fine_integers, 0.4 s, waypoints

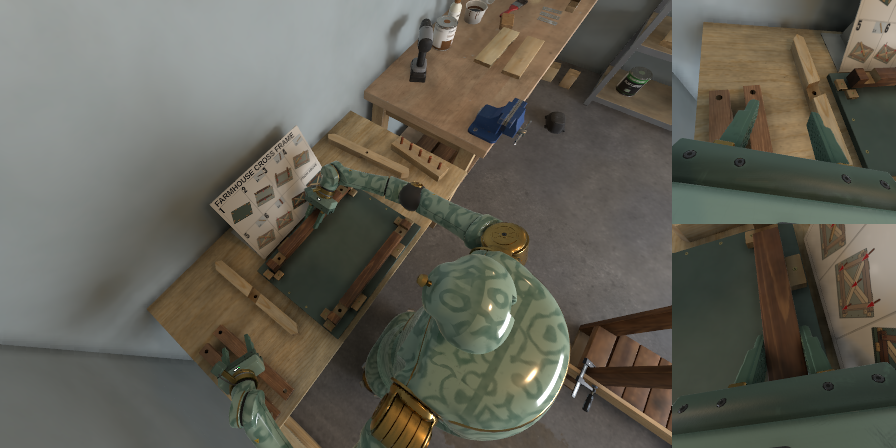R 640 -89 900, 0 72 -70, 100 -1 0, 38. L 514 378 995, 77 -28 -58, -33 -94 1, 60. Base. Camera 205 227 1912, 31 -32 -89, -79 -62 -5
63953,-8903,89976,-17551,-17440,-7439,3769,51422,37760,99506,26175,-4458,13511,5972,0,0,0

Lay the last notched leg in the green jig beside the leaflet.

63861,-8232,89286,-17572,-17472,-7427,2759,51391,37753,99530,26173,-4460,13517,5972,0,-11,0
